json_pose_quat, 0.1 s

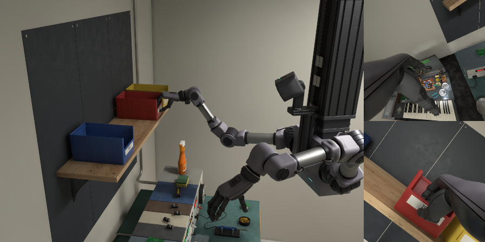R 708 -568 57, 63 -11 -77, 76 -14 64, 12, tips 15 27 124, 21 58 124, 5 52 124, -11 52 122, -30 58 109. L 592 425 17, 0 0 -100, -100 0 0, 96, tips 15 12 123, 26 -105 124, 5 -106 125, -16 -106 122, -40 -102 103. Base. Camera 920 1400 705, -16 -92 -35, -98 17 0
{"right": {"position": [0.708, -0.568, 0.057], "rotation": [0.258, 0.724, 0.601, 0.220], "gripper": 0.012, "thumb": [0.015, 0.027, 0.124], "index": [0.021, 0.058, 0.124], "middle": [0.005, 0.052, 0.124], "ring": [-0.011, 0.052, 0.122], "little": [-0.030, 0.058, 0.109]}, "left": {"position": [0.592, 0.425, 0.017], "rotation": [0.000, -0.707, 0.707, 0.000], "gripper": 0.096, "thumb": [0.015, 0.012, 0.123], "index": [0.026, -0.105, 0.124], "middle": [0.005, -0.106, 0.125], "ring": [-0.016, -0.106, 0.122], "little": [-0.040, -0.102, 0.103]}, "base": [0.000, 0.000, 0.000]}

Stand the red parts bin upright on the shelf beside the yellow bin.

{"right": {"position": [0.699, -0.565, 0.074], "gripper": 0.033, "thumb": [0.015, 0.018, 0.125], "index": [0.022, 0.071, 0.125], "middle": [0.005, 0.069, 0.125], "ring": [-0.012, 0.067, 0.122], "little": [-0.032, 0.069, 0.110]}}
